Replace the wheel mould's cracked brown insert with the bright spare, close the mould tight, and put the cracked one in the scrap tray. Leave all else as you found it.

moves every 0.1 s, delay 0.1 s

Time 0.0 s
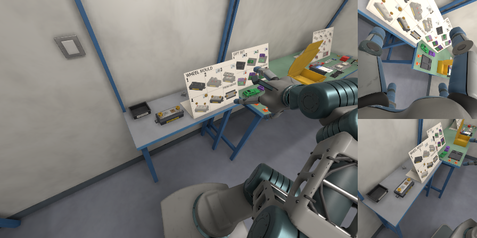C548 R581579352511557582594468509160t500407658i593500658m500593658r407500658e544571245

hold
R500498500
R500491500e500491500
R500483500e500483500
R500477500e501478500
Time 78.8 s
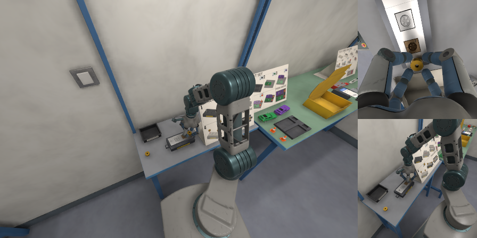C548 R519675378500600500571500570035t500473658i527500658m500527657r473500658e540558332

R500500500500560500500
R500500500500560500500e498499500
R500500500500560500500
R500500500500556500500
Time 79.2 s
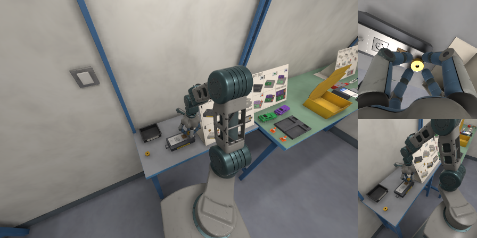C548 R519675378500600500599500489035t500473658i527500658m500527657r473500658e538557333

R499500500500535500500
R500500499500513500500
hold
hold
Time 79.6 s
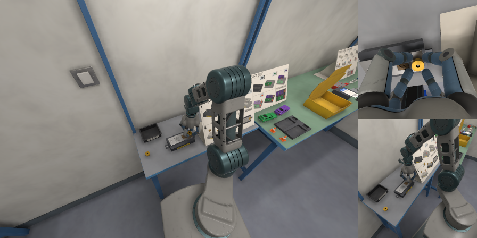C548 R519675378500600500586500449035t500473658i527500658m500527657r473500658e537557332

hold
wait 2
R500501500
R501502500
hold
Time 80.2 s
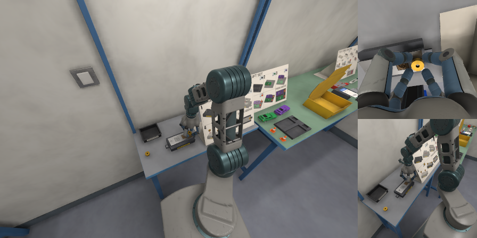C548 R519675378500600500586500449035t500473658i527500658m500527657r473500658e537557333

hold
hold
R500499500500499500500t500505500i494500500m500495500r506500500
R499499500500497500500
R499500500500492500500t500505500i494500500m500495500r506500500
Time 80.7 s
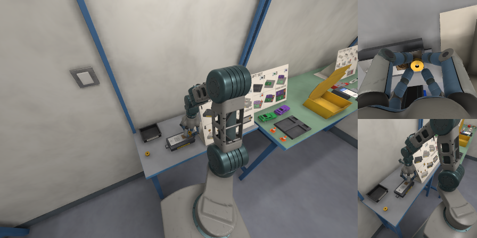C548 R519675378500600500587500451029t500476658i523500658m500524657r477500658e537557333

R500500500500484499500t500505500i496500500m500495500r501500500
R500500500500466500500t500503498i494500497m500495498r506500497
R500500500500449500500t500508496i486500493m500487494r515500493
R500500500500441500500t500512493i479500488m500480489r523500488
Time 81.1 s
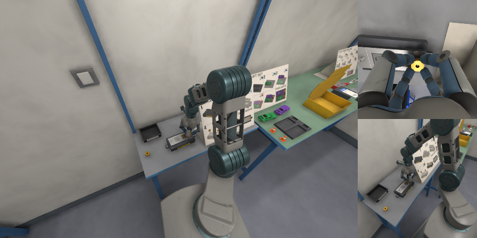C548 R519675378500600500600500496023t500479657i521500657m500522657r479500658e538557333

R500499500500440500500t500513493i479500488m500479488r523500487
R500499500500440500500m500480489
R500499500500439500500
R500499501500439500500r522500488e508503499
